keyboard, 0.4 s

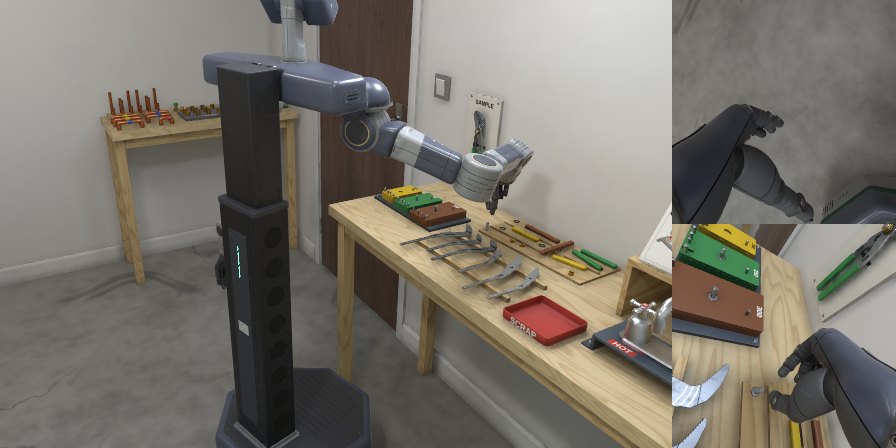R 466 683 1635, 0 100 0, -5 0 100, 9, tips 15 29 124, 15 64 125, 7 43 74, -10 40 66, -21 39 59. L -376 1115 1925, 26 88 -40, 49 -48 -73, 96, tips 15 12 123, 21 -106 124, 4 -106 125, -13 -107 122, -28 -104 102. Base. Camera 1612, 0 41 91, 100 0 0

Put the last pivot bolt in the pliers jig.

R> d1 f4 s2 x1
